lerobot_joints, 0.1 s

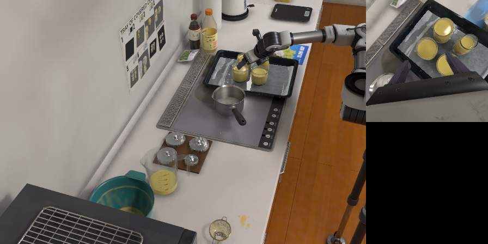R joints 93 101 -84 119 -113 75 69, 698 -310 135, 48 -38 -79, -61 -79 1, 90. Torso joints 605. Base. Camera 386 1210 1196, 29 -68 -67, -94 -35 -6
{"j1.pos": 93.4, "j2.pos": 100.9, "j3.pos": -84.2, "j4.pos": 119.3, "j5.pos": -112.5, "j6.pos": 74.7, "j7.pos": 68.9, "grip.pos": 82, "t1.pos": 605.0, "forward.pos": 0.0, "left.pos": 0.0, "turn_left.pos": 0.0}

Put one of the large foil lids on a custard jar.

{"j1.pos": 90.7, "j2.pos": 100.0, "j3.pos": -83.8, "j4.pos": 122.2, "j5.pos": -112.1, "j6.pos": 72.8, "j7.pos": 66.6, "grip.pos": 82, "t1.pos": 605.0, "forward.pos": -0.2, "left.pos": 0.0, "turn_left.pos": 0.0}
